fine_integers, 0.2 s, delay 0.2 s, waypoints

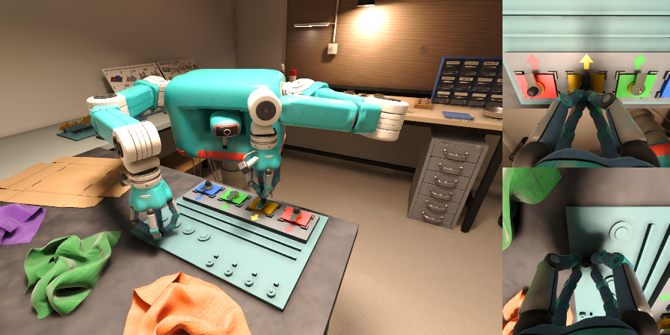R 561 -4 833, 0 0 -100, -47 88 0, 23, tips 0 -18 123, 18 0 123, 0 18 123, -19 0 123. L 421 213 874, 0 -1 -100, 47 -88 1, 0, tips 0 7 124, 7 0 124, 0 -7 124, -7 0 125. Base. Camera 954 319 1221, -86 -22 -46, -23 97 -3
56050,-426,83307,7569,-30474,-33,2329,0,-1821,12323,1846,0,12340,0,1848,12269,-1851,0,12311,42111,21309,87401,30406,7627,29,28,0,655,12399,691,0,12443,0,-713,12388,-689,0,12452,0,0,0

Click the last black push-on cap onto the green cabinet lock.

56044,-513,82302,7325,-30541,-48,2447,0,-1908,12331,1834,0,12343,0,1933,12274,-1838,0,12314,42116,21303,87403,30408,7628,30,0,0,104,12101,-180,0,12070,0,-110,11983,2,0,12047,-49,0,1
